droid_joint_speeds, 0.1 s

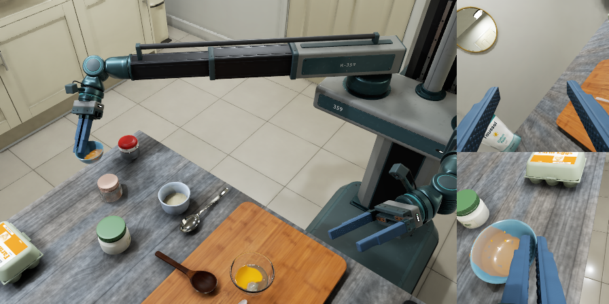R joints 46 218 205 52 -77 117, 787 -679 139, 71 37 -60, 29 -93 -24, 6. L joints 0 3 15 86 -26 55, 684 67 275, 90 -43 -3, -35 -69 -63, 80. Torso joints 574. Camera 1159 169 920, -56 -46 -69, -63 78 -1

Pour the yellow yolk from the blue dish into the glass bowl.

[0.06, 0.031, 0.031, -0.03, -0.03, 0.03, 1.00, 0.00, 0.001, 0.000, 0.00, 0.00, 0.00, 0.00, 0.000]
